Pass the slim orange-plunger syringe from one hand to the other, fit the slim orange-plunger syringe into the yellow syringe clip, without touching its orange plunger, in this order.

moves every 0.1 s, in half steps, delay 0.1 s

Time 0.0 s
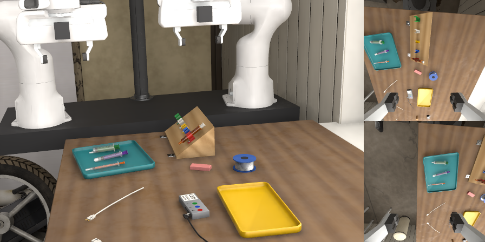C516 R430541532500600500597500523080e385440630 L509536551500600500597500523080e551441655

hold
R501504499500496500500
R504508499500492500460
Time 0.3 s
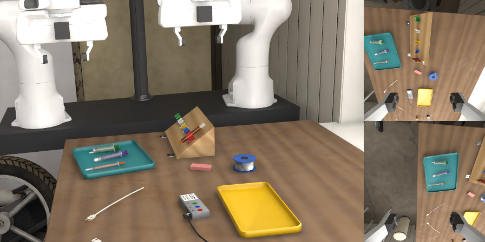C516 R431541531500600500597500524080e385440630 L509536551500600500597500523080e551441655

R507518496500484500460
R510526496500476500460
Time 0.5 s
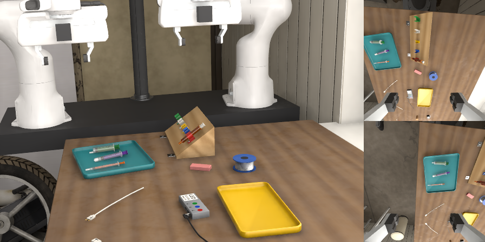C516 R431542531500600500596500527072e385440629 L509536551500600500597500523080e551441655

R513534494500470500463
R516536494499466499500
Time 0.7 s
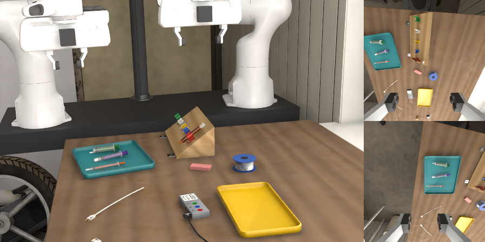C516 R432545531500600500593500537030e386440627 L509536551500600500597500523080e551441655

R516538494499464499500
R516538494499464499500
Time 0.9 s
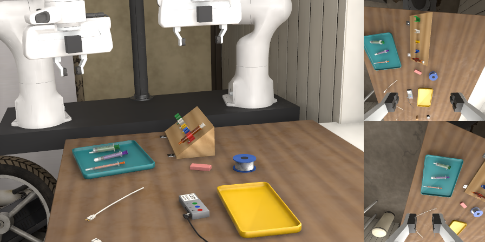C516 R434550530500600500587500550024e387440623 L509536551500600500597500523080e551441655

R516538494499464499500
R516538494500466500500
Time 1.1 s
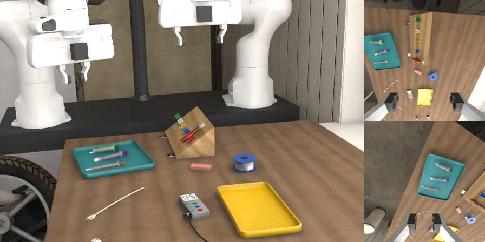C516 R436554529501600500579500561024e388440620 L509536551500600500597500523080e551441655

R516538494500466500500
R516538494499464499500
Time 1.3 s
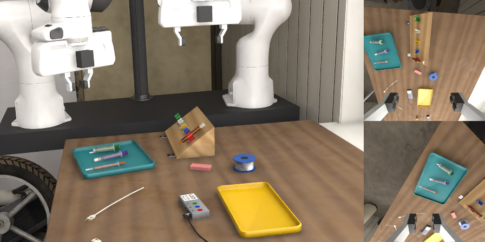C516 R438558528501600500570499571024e390441616 L509536551500600500597500523080e551441655

R516538494499464499500
R516538494499466499500
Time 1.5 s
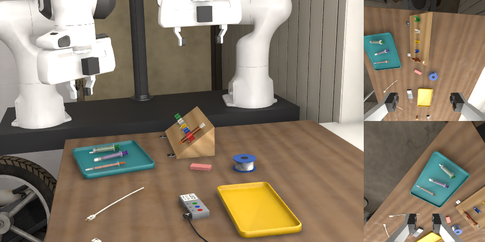C516 R439562528501600500559499581024e392442612 L509536551500600500597500523080e551441655

R516538494499466499500
R516538494499464499500
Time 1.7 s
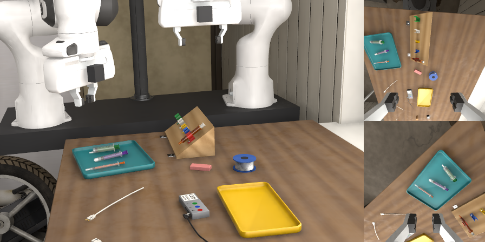C516 R441566527501600500548499588024e394443608 L510536551500600500597500523080e551441655

R516538494499464499500
R516538494500466500500
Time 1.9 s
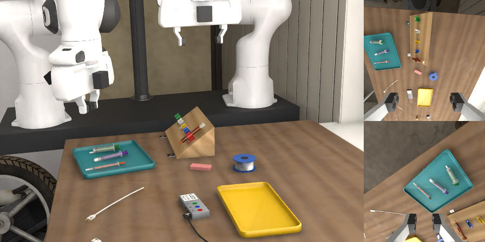C516 R443572526502600500531499595024e396445603 L510536551500600500597500523080e551441655

R515538492500466500500
R516538494499466499500
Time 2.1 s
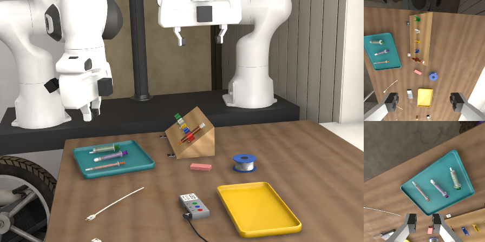C516 R445576525501600501518499598024e398447599 L509536551500600500597500523080e551441655

R516538494499464499500
R516536494499464499500
